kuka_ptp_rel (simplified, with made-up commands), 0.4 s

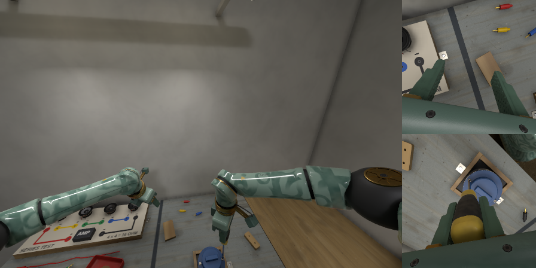R joints 101 4 -116 82 -102 81 -23, 462 0 199, 0 -3 -100, -96 29 -1, 29. L joints 61 58 -67 95 81 -76 -130, 550 340 180, 43 -5 -90, -15 -99 -2, 66. Torso joints 409. Base. Camera 134 18 687, 92 18 -35, 20 -98 0

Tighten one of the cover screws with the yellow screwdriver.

R: PTP_REL {A1 -2.14, A2 1.28, A3 3.00, A4 -0.23, A5 -2.87, A6 2.37, A7 49.89}
R: GRIP(0.0)
